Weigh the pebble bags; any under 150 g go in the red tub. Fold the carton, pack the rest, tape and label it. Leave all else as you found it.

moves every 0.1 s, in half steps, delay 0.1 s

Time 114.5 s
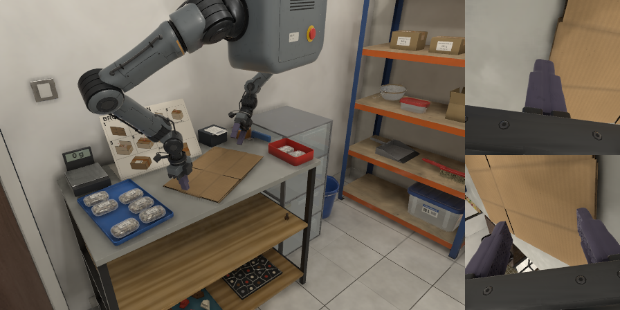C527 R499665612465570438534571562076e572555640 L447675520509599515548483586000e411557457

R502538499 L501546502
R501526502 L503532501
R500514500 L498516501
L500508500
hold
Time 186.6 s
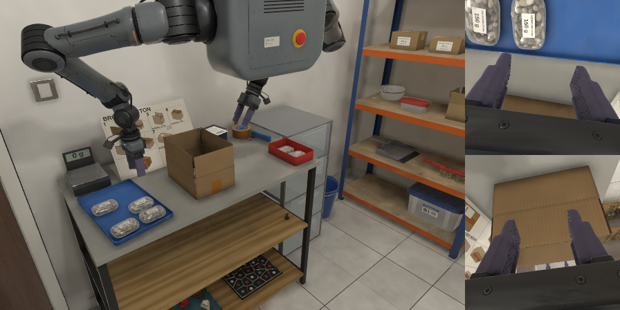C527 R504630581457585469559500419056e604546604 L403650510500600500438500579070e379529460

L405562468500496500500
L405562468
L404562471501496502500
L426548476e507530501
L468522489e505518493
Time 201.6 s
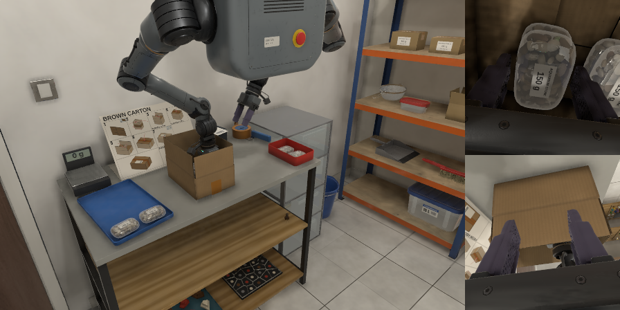C527 R503630581457585469559500419056e604546604 L470673547500600500441500581070e414560522

L500424500
L499392503e468442511
L498384501e471436514
L496388497e471438509
L488398490e470440501
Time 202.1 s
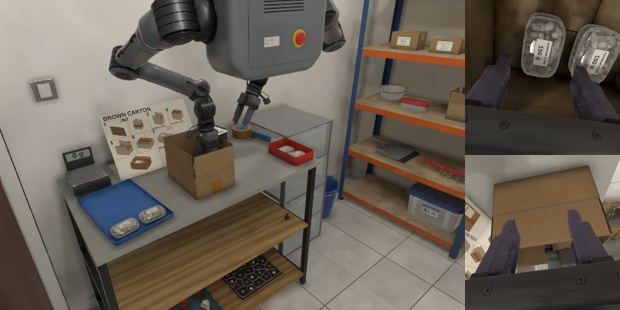C527 R503630581457585469559500419056e604546604 L470652547500600500441500581070e408549524

L475412481e466444490
L460430473e460436482
L445450460500500500500e455436466
L429470450e441450438
L418484440
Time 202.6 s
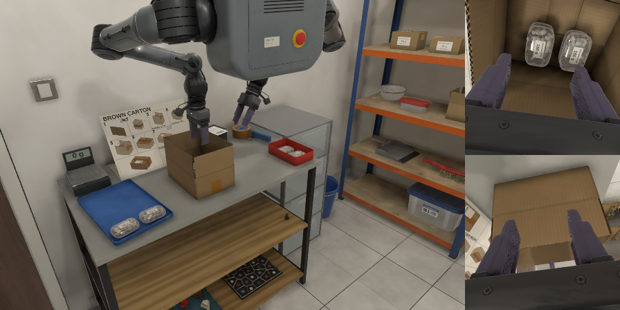C527 R504630581457585469559500419056e604546604 L461630540500600500441500581070e397532519

L410494434e434488383
L413508431e444500371
L421522429
L435540429
L448560430500498500500
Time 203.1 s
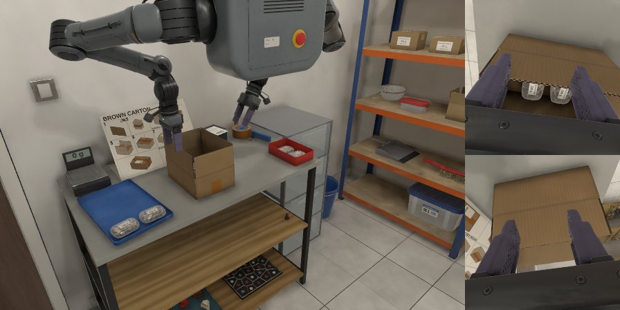C527 R503630581457585469559500419056e604546604 L438630522500600500441500581070e381528488

L461576428
L468584429500498500500
L470586430500498500500e509534422
L470586430501496502500e513534427
L470588428
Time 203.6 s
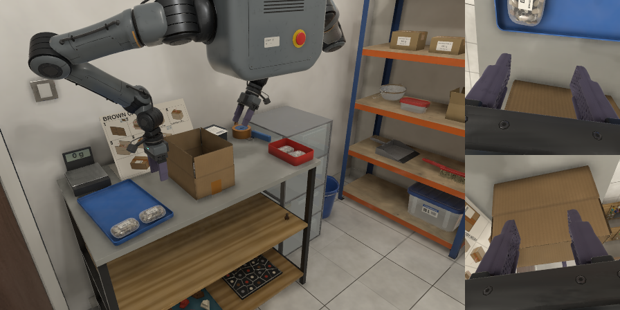C527 R503630581457585469559500419056e604546604 L427651503501600500440501580070e381536463

L469588431500498500500e514526451
L477566447
L490528474
L496504497
hold
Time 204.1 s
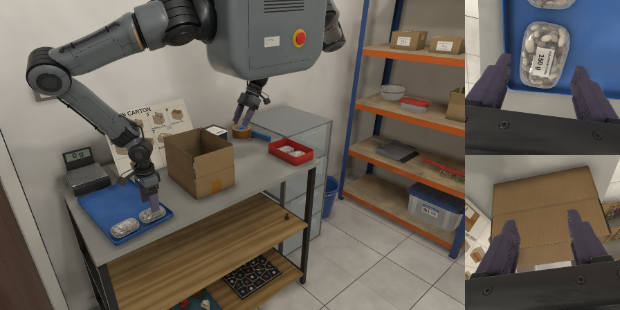C527 R504630581457585469559500419056e604546604 L420670487500600499439500579070e384542452

hold
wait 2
L501500502
L503500501
hold
hold
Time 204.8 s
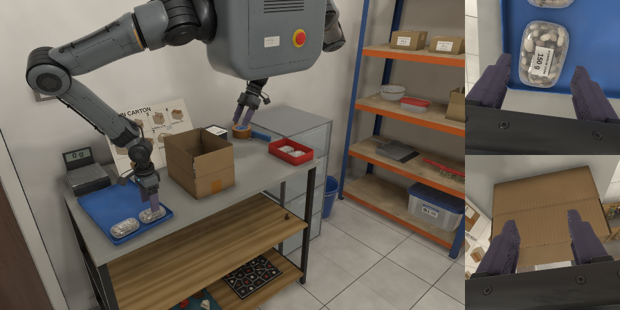C527 R503630581457585469559500419056e604546604 L420670487500600500438500579070e384542452

hold
L500522500500500500506
L500544500
L501550502
L500546500
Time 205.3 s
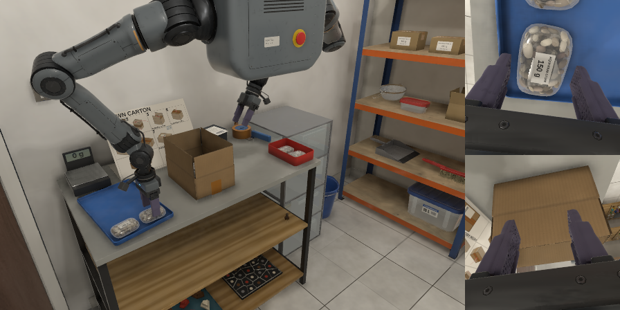C527 R504630581457585469559500419056e604546604 L420676487500600500438500579074e384545455

L500528500
hold
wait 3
L500500500500500500464
hold
hold
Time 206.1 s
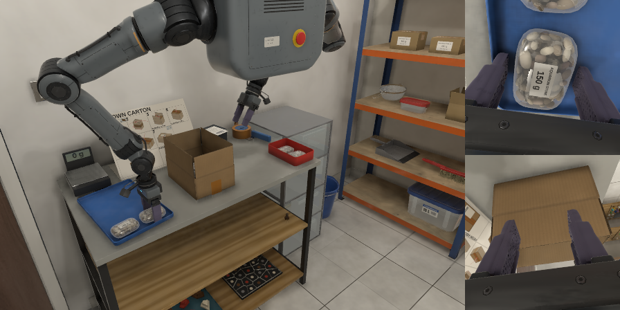C527 R503630581457585469559500419056e604546604 L420681488500600500438500579076e386549458

hold
hold
hold
L499478503
L498438505
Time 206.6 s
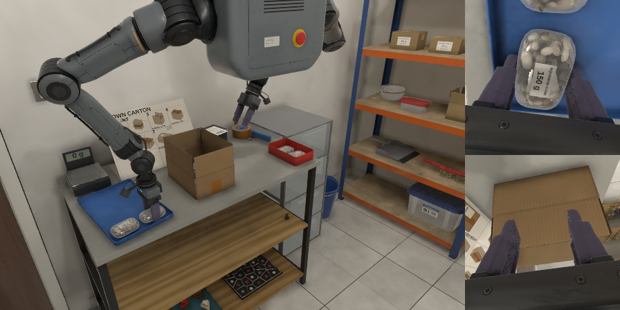C527 R504630581457585469559500419056e604546604 L420681487500600500439500579055e386549458

L494412525
L493410554e485458501
L494414579500502500500e485468525
L493416590e487474542
L493416592500502500500
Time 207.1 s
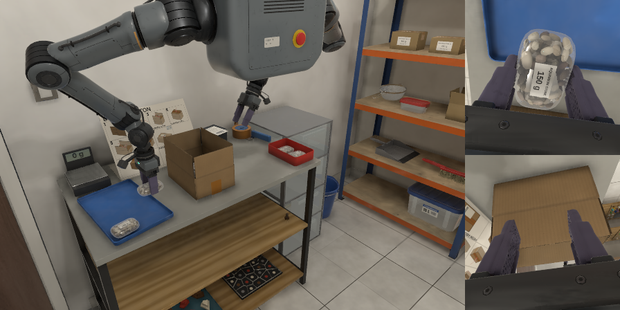C527 R504630581457585469559500419056e604546604 L419657501500600500439500579055e382539455

L493418595500502500500
L494420594
L497422595498502501500
L509430591498504501500
L529446588e505484589
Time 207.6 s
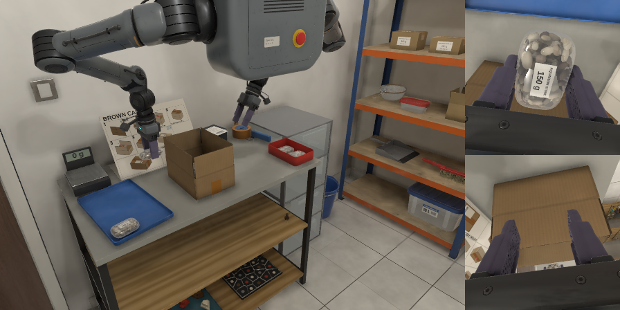C527 R503630581457585469559500419056e604546604 L418635527500600500441500580055e380533471

L555464582e515492599
L578480578e528508609
L592492575e540502619
L598498575e550494622
L595502572e557502608
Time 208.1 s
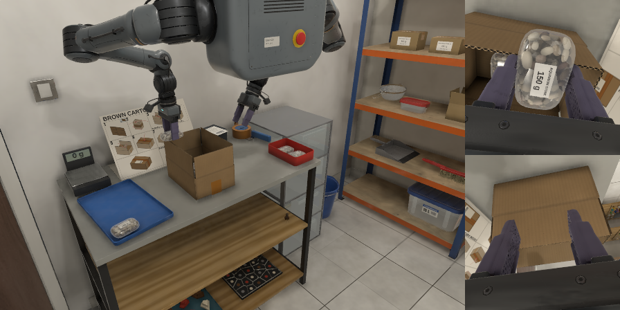C527 R504630581457585469559500419056e604546604 L437628549500600500441500581055e386532500

L590512563e562502597
L574530551e561504579
L550552538e549522552
L528574522
L512592507
